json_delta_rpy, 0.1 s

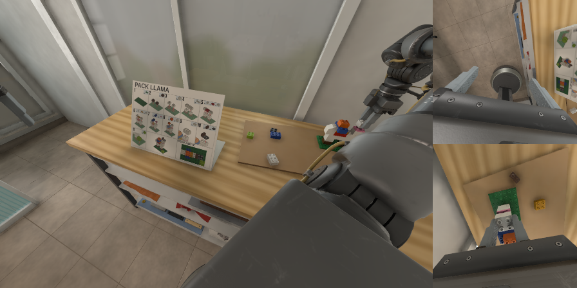R 114 -835 147, 0 0 -100, -54 84 0, 31. L 609 169 302, 0 0 -100, 0 -100 0, 110. Base. Head -39 43. Camera 115 -53 489, 57 -46 -68, -63 -78 0

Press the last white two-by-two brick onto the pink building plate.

{"right": {"position": {"x": 0.2, "y": 0.1, "z": -2.3}, "grip": 0.00}}
